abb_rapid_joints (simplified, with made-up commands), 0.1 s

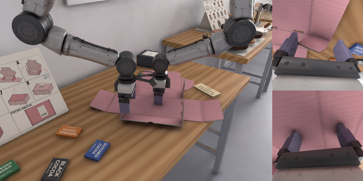R joints -4 15 -61 82 5 -67 -1, 177 -59 815, 0 0 -100, 88 -48 0, 94. L joints 20 32 -111 106 7 -69 -13, 76 123 879, 2 -1 -100, -88 47 -2, 94. Torso joints 653. Base. Camera -633 305 1351, 83 -25 -49, -30 -95 -1
T_ROB_R: MoveAbsJ [-3.6,15.4,-61.0,82.4,4.6,-67.3,-1.3], v10, fine, tool0;
T_ROB_R: g_MoveTo 93.5;
T_ROB_L: MoveAbsJ [20.0,32.3,-110.9,106.0,7.4,-69.4,-13.1], v10, fine, tool0;
T_ROB_L: g_MoveTo 94.0;
Set_torso [652.9];
Set_base [0.0,0.0,0.0];

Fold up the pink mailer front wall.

T_ROB_R: MoveAbsJ [-3.3,14.6,-61.1,80.1,4.4,-65.8,-1.4], v100, fine, tool0;
T_ROB_L: MoveAbsJ [16.6,25.9,-112.0,102.3,4.2,-72.3,-9.7], v400, fine, tool0;
Set_base [0.1,0.0,0.0];
